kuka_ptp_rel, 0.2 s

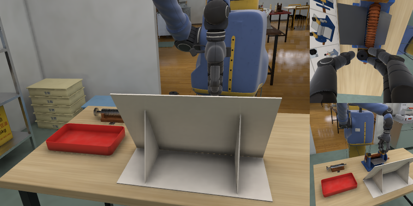R joints 134 6 -120 93 -62 41 -17, 741 106 176, 1 1 -100, -97 -23 -1, 35, tips 0 -30 177, 15 28 178, -15 28 178. Torso joints 448. Camera 1589 312 492, -82 -43 -38, -44 89 -7

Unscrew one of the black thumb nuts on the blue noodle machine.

PTP_REL {A1 -1.47, A2 0.65, A3 2.14, A4 -0.46, A5 -2.89, A6 -1.02, A7 20.35}
GRIP(35.5)
